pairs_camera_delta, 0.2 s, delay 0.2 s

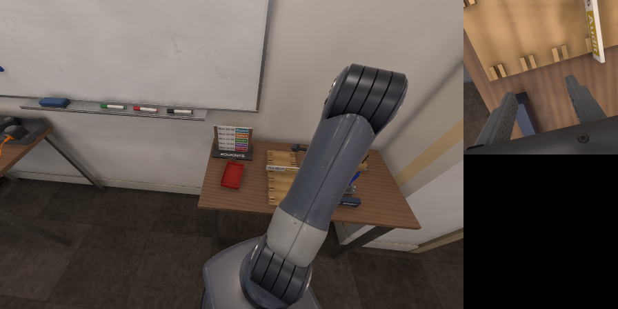R 321 88 793, 0 66 75, 10 -75 65, 57. Base. Camera 772, 0 -66 -75

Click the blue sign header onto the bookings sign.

position x=+77 y=+63 z=-12 rotation rx=-0.1 ry=+0.6 rz=+0.1 | base forward=+0 left=+0 turn_left=+0.0
